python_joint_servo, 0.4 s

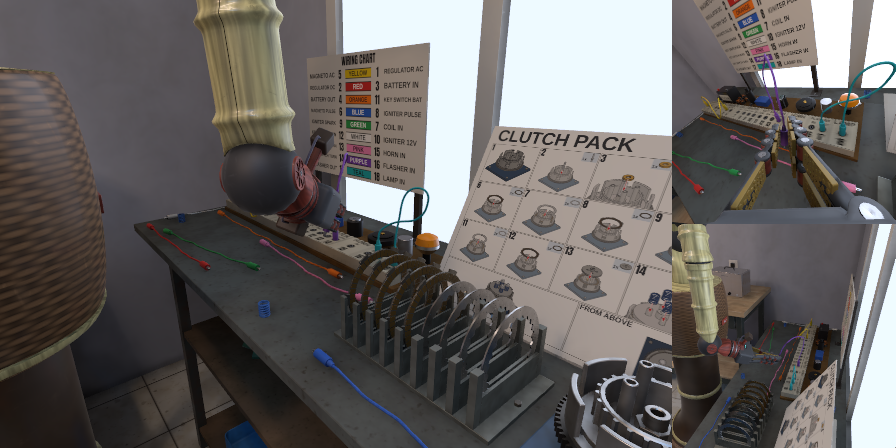R joints 50 38 59 78 91 64 22, 507 -183 129, 72 54 -43, 47 -84 -27, 11. Torso joints 422. Camera 104 -704 330, 59 74 -31, 77 -63 -3
arm.servo_j([0.878, 0.670, 1.029, 1.366, 1.585, 1.125, 0.380])
arm.gripper.move(0.011)
torso.move(0.422)

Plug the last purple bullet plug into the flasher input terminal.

arm.servo_j([0.694, 0.759, 1.252, 1.278, 2.372, 1.498, -0.002])
arm.gripper.move(0.000)
